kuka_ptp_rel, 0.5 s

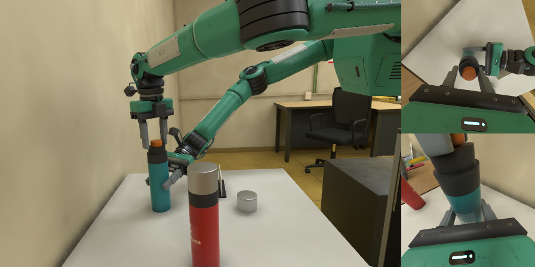R joints 68 -9 -121 40 -131 -19 -140, 707 250 84, 35 87 -33, 93 -37 0, 57. L joints 85 34 -96 74 88 -80 4, 708 245 206, 0 0 -100, -58 -81 0, 50. Torso joints 752. Camera 439 886 388, 20 -95 -23, -98 -20 -4

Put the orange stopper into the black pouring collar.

R: PTP_REL {A1 -0.02, A2 0.27, A3 0.43, A4 0.54, A5 0.07, A6 0.30, A7 -0.59}
R: GRIP(39.5)
L: PTP_REL {A1 0.69, A2 0.46, A3 0.34, A4 0.96, A5 0.16, A6 -0.81, A7 0.43}
L: GRIP(50.2)
